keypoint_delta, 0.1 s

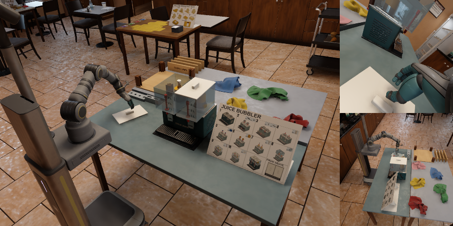R -336 923 1496, 16 98 9, 54 -1 -84, 25, tips 13 20 105, 17 58 105, 4 59 106. Base. Camera 1005, -4 55 83, 100 7 0

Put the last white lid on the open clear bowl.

R484520509499499502498499501t500500500i500500500m500500500 B500500500
